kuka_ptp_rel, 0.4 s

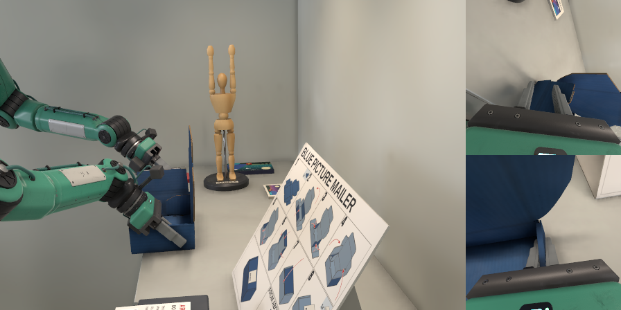R joints 38 15 -83 84 -5 -68 84, 593 3 796, 71 1 -71, 2 -100 0, 9. L joints 3 41 -30 104 26 -35 79, 574 262 852, 71 -31 -63, 36 -61 70, 36. Torso joints 778. Base. Camera 625 -1089 1266, 8 96 -25, 99 -9 -3

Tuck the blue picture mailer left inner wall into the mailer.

R: GRIP(0.0)
L: PTP_REL {A1 2.87, A2 -3.89, A3 -3.68, A4 -0.02, A5 -6.47, A6 -6.03, A7 -1.19}
